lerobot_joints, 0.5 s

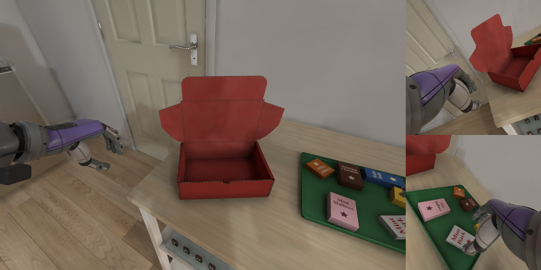R joints 63 99 -40 110 87 -41 11, 474 -431 848, 0 0 -100, 99 13 0, 65, tips 15 7 124, 21 87 126, 4 87 125, -13 87 122. L joints 34 61 16 137 62 -68 23, 470 260 914, 28 -15 -95, -91 27 -31, 26, tips 15 -26 125, 21 -67 125, 4 -67 125, -12 -68 121. Torso joints 301. Base. Camera 205 12 1197, 80 11 -60, 13 -99 0
{"right_j1.pos": 63.3, "right_j2.pos": 98.9, "right_j3.pos": -39.8, "right_j4.pos": 110.4, "right_j5.pos": 86.8, "right_j6.pos": -40.7, "right_j7.pos": 11.2, "right_grip.pos": 67, "right_thumb_x.pos": 14.8, "right_thumb_y.pos": 7.3, "right_thumb_z.pos": 124.2, "right_index_x.pos": 21.3, "right_index_y.pos": 86.9, "right_index_z.pos": 125.6, "right_middle_x.pos": 4.0, "right_middle_y.pos": 87.0, "right_middle_z.pos": 124.9, "right_ring_x.pos": -12.6, "right_ring_y.pos": 87.2, "right_ring_z.pos": 121.6, "left_j1.pos": 34.0, "left_j2.pos": 61.3, "left_j3.pos": 15.8, "left_j4.pos": 136.9, "left_j5.pos": 61.9, "left_j6.pos": -68.0, "left_j7.pos": 22.8, "left_grip.pos": 28, "left_thumb_x.pos": 15.3, "left_thumb_y.pos": -25.9, "left_thumb_z.pos": 124.6, "left_index_x.pos": 20.8, "left_index_y.pos": -67.3, "left_index_z.pos": 125.4, "left_middle_x.pos": 4.4, "left_middle_y.pos": -67.3, "left_middle_z.pos": 125.1, "left_ring_x.pos": -12.5, "left_ring_y.pos": -68.0, "left_ring_z.pos": 121.5, "t1.pos": 300.6, "forward.pos": 0.0, "left.pos": 0.0, "turn_left.pos": 0.0}

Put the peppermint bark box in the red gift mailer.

{"right_j1.pos": 59.4, "right_j2.pos": 95.5, "right_j3.pos": -43.7, "right_j4.pos": 109.2, "right_j5.pos": 78.0, "right_j6.pos": -34.6, "right_j7.pos": 16.9, "right_grip.pos": 67, "right_thumb_x.pos": 14.8, "right_thumb_y.pos": 7.0, "right_thumb_z.pos": 124.2, "right_index_x.pos": 21.4, "right_index_y.pos": 86.9, "right_index_z.pos": 125.6, "right_middle_x.pos": 3.9, "right_middle_y.pos": 86.7, "right_middle_z.pos": 124.9, "right_ring_x.pos": -12.6, "right_ring_y.pos": 86.9, "right_ring_z.pos": 121.6, "left_j1.pos": 33.9, "left_j2.pos": 61.3, "left_j3.pos": 15.9, "left_j4.pos": 136.9, "left_j5.pos": 61.9, "left_j6.pos": -68.0, "left_j7.pos": 22.8, "left_grip.pos": 28, "left_thumb_x.pos": 15.9, "left_thumb_y.pos": -25.4, "left_thumb_z.pos": 124.1, "left_index_x.pos": 20.7, "left_index_y.pos": -67.4, "left_index_z.pos": 125.3, "left_middle_x.pos": 4.4, "left_middle_y.pos": -67.2, "left_middle_z.pos": 125.2, "left_ring_x.pos": -12.5, "left_ring_y.pos": -68.0, "left_ring_z.pos": 121.5, "t1.pos": 300.6, "forward.pos": 0.0, "left.pos": 0.0, "turn_left.pos": 0.0}
